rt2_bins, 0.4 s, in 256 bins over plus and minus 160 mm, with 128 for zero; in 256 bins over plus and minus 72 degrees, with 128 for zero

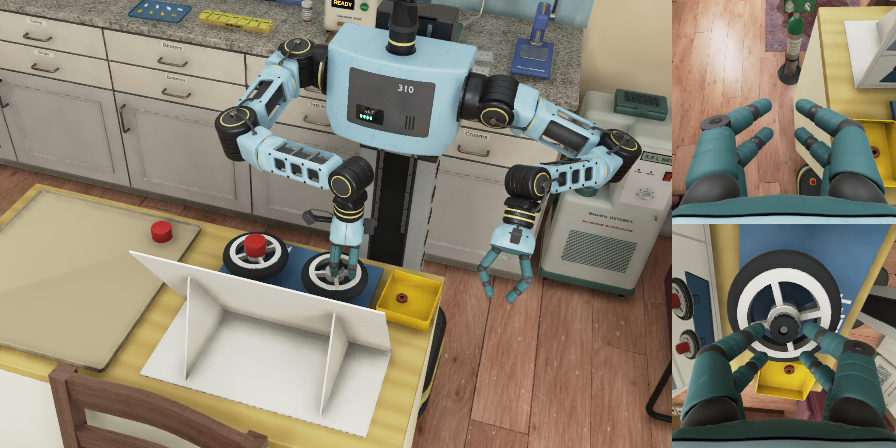R 457 14 103, 0 -1 -100, -98 -20 0, 38, tips 19 -27 131, 19 28 131, -19 26 131, -19 -27 131. L 469 333 141, 65 -1 -76, -1 -100 0, 24, tips 19 20 130, 19 -21 131, -19 -20 131, -19 20 131. Base. Camera 1494 293 1112, -73 -21 -64, -31 95 4

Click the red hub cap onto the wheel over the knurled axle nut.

0 128 128 147 128 128 128 168 128 128 128 128 128 128 128 128 128 128 128 128 128 128 128 128 128 128 200 128 128 128 128 128 128 128 128 128 128 128 128 128 128 128
